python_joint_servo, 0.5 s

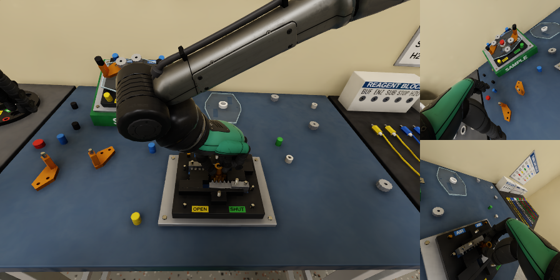R joints 140 20 -121 120 101 -100 155, 410 -121 72, -2 -8 -100, 32 -94 7, 7, tips 16 36 124, 23 59 125, 6 58 125, -10 42 56, -22 41 51. L joints 72 59 -36 124 65 -94 40, 496 205 154, 0 0 -100, -99 17 0, 96, tips 15 12 123, 21 -106 124, 4 -106 125, -13 -107 122, -28 -104 102. Torso joints 181. Base. Head -16 32. Camera 175 -24 380, 69 -23 -68, -26 -96 6
right.servo_j([2.442, 0.357, -2.114, 2.088, 1.764, -1.743, 2.711])
right.gripper.move(0.007)
right.move_thumb(0.016, 0.036, 0.124)
right.move_index(0.023, 0.059, 0.125)
right.move_middle(0.006, 0.058, 0.125)
right.move_ring(-0.010, 0.042, 0.056)
right.move_little(-0.022, 0.041, 0.051)
left.servo_j([1.250, 1.027, -0.632, 2.166, 1.135, -1.641, 0.707])
left.gripper.move(0.096)
left.move_thumb(0.015, 0.012, 0.123)
left.move_index(0.021, -0.106, 0.124)
left.move_middle(0.004, -0.106, 0.125)
left.move_ring(-0.013, -0.107, 0.122)
left.move_little(-0.028, -0.104, 0.102)
torso.move(0.181)
base.move(0.000, 0.000, 0.000)
head.move(-0.273, 0.557)

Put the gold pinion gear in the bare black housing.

right.servo_j([2.457, 0.389, -2.112, 2.161, 1.675, -1.706, 2.618])
right.gripper.move(0.000)
right.move_thumb(0.016, 0.049, 0.120)
right.move_index(0.022, 0.052, 0.123)
right.move_middle(0.005, 0.052, 0.122)
right.move_ring(-0.011, 0.043, 0.056)
right.move_little(-0.021, 0.041, 0.052)
left.servo_j([1.250, 1.027, -0.632, 2.165, 1.135, -1.640, 0.706])
head.move(-0.275, 0.556)
